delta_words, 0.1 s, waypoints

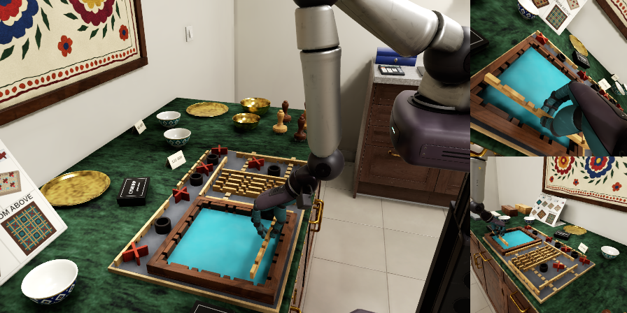R 79 563 690, 1 100 2, -95 0 31, 3, tips 15 38 124, 23 56 125, 7 55 125, -10 43 56, -22 42 51. Base. Camera 643, 0 46 89, 100 1 0

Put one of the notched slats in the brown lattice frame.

R right 1 down 3 tipaway 0 close 3t501516495i499493498m499492496r500500500l501500501 B500500500
